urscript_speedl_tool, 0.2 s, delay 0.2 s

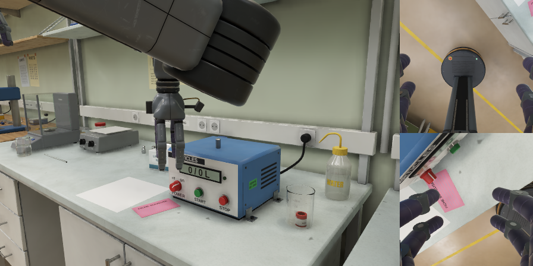R -88 214 772, -3 100 6, 19 6 -98, 72, tips 22 -45 176, 22 45 176, -22 46 176, -22 -45 176. L -503 -90 641, 0 100 0, 100 0 8, 151, tips 22 88 176, 22 -88 176, -22 -88 176, -22 88 176. Camera 1270, 0 19 98, 100 2 0

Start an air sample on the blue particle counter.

speedl(in_tool([-0.092, -0.112, 0.168, -0.09, 0.00, -0.67]), a=5) # right
rq_move(133) # right
set_thumb([0.000, 0.000, 0.000]) # right
set_index([0.000, 0.000, 0.000]) # right
set_middle([0.000, 0.000, 0.000]) # right
set_ring([0.000, 0.000, 0.000]) # right
speedl(in_tool([0.000, 0.000, 0.000, 0.00, 0.00, 0.00]), a=5) # left
rq_move(0) # left
set_thumb([0.000, 0.000, 0.000]) # left
set_index([0.000, 0.000, 0.000]) # left
set_middle([0.000, 0.000, 0.000]) # left
set_ring([0.000, 0.000, 0.000]) # left
